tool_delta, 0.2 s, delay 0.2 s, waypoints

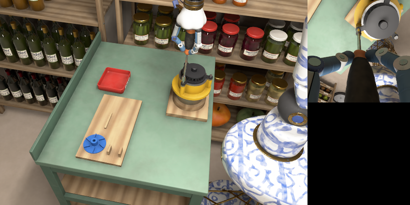R 132 554 763, 2 100 -1, 100 -2 0, 19, tips 0 -15 146, 16 10 146, -15 9 146. Base. Camera 879, 2 73 68, 100 -3 0

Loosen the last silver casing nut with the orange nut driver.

R500500509500501475485t502511495i475489485m526492485 B500500500
